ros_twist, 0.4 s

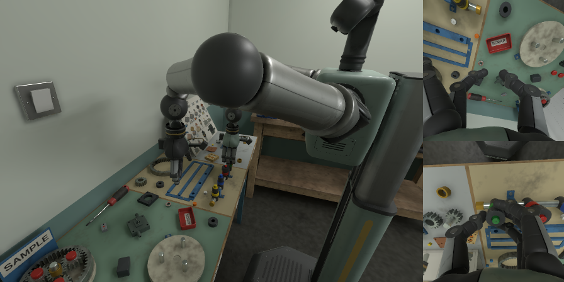R 434 2 68, 1 -1 -100, -21 98 -1, 27, tips 0 -19 144, 23 9 143, 0 25 147, -23 9 144. L 469 360 172, -1 0 -100, -43 90 1, 20, tips 0 19 145, 23 -102 129, 0 -18 147, -23 -102 129. Base. Camera 120 790 553, 43 -80 -42, -88 -48 3

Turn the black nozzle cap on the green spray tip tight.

right_twist: {linear: {x: -0.002, y: 0.000, z: -0.001}, angular: {x: 0.00, y: 0.00, z: -0.49}}
right_gripper: {position: 0.012}
right_thumb: {thumb_x: 0.000, thumb_y: 0.000, thumb_z: 0.000}
right_index: {index_x: 0.000, index_y: 0.000, index_z: 0.000}
right_middle: {middle_x: 0.000, middle_y: 0.000, middle_z: 0.000}
right_ring: {ring_x: 0.000, ring_y: 0.000, ring_z: 0.000}
left_twist: {linear: {x: 0.000, y: 0.000, z: 0.000}, angular: {x: 0.00, y: 0.00, z: 0.00}}
left_gripper: {position: 0.020}
left_thumb: {thumb_x: 0.000, thumb_y: 0.000, thumb_z: 0.000}
left_index: {index_x: 0.000, index_y: 0.000, index_z: 0.000}
left_middle: {middle_x: 0.000, middle_y: 0.000, middle_z: 0.000}
left_ring: {ring_x: 0.000, ring_y: 0.000, ring_z: 0.000}
cmd_vel: {linear: {x: 0.000, y: 0.000}, angular: {z: 0.000}}
